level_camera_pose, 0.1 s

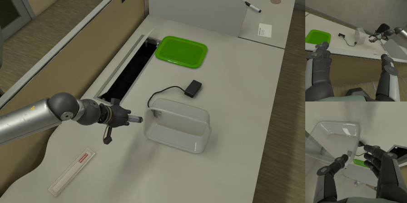R -96 732 443, 47 80 38, -87 34 37, 39, tips 0 -29 145, 23 28 147, 0 28 146, -23 28 146. L -362 534 1006, 70 29 -65, -56 -35 -75, 126, tips 0 76 145, 23 -74 147, 0 -74 147, -23 -74 147. Camera 910, -2 81 58, 100 3 0
R476683361547580538413534537039t500500500i500500500m500500500r500500500 L409633501570529435444465425126t500500500i500500500m500500500r500500500

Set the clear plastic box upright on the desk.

R476683360547577544415524547040
